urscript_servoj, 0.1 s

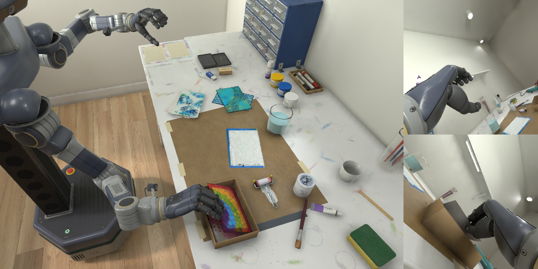R joints 25 34 40 93 57 -60 -82, 534 -556 63, 80 -38 -46, 55 17 82, 0, tips 15 38 125, 22 53 126, 4 51 126, -13 48 122, -28 49 109. L joints 56 92 -73 109 23 5 76, 493 14 289, 47 -81 -34, -17 29 -94, 61, tips 15 -9 125, 21 -84 125, 4 -85 125, -13 -85 121, -28 -87 109. Torso joints 331. Camera 392 -879 728, 19 66 -73, 96 -28 0
servoj([0.4335, 0.5977, 0.6972, 1.6214, 0.9987, -1.0437, -1.4264]) # right
rq_move(255) # right
set_thumb([0.015, 0.038, 0.125]) # right
set_index([0.022, 0.053, 0.126]) # right
set_middle([0.004, 0.051, 0.126]) # right
set_ring([-0.013, 0.048, 0.122]) # right
set_little([-0.028, 0.049, 0.109]) # right
servoj([0.9734, 1.5976, -1.2670, 1.8973, 0.4089, 0.0950, 1.3196]) # left
rq_move(94) # left
set_thumb([0.015, -0.009, 0.125]) # left
set_index([0.021, -0.084, 0.125]) # left
set_middle([0.004, -0.085, 0.125]) # left
set_ring([-0.013, -0.085, 0.121]) # left
set_little([-0.028, -0.087, 0.109]) # left
set_torso([0.331])

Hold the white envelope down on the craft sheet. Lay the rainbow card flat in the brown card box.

servoj([0.4372, 0.5992, 0.6954, 1.6334, 0.9892, -1.0522, -1.4114]) # right
rq_move(242) # right
set_thumb([0.015, 0.035, 0.125]) # right
set_index([0.022, 0.057, 0.126]) # right
set_middle([0.004, 0.055, 0.126]) # right
set_ring([-0.013, 0.053, 0.122]) # right
set_little([-0.028, 0.054, 0.109]) # right
set_index([0.021, -0.085, 0.126]) # left
set_middle([0.003, -0.084, 0.126]) # left
set_ring([-0.013, -0.085, 0.122]) # left
set_little([-0.027, -0.087, 0.109]) # left
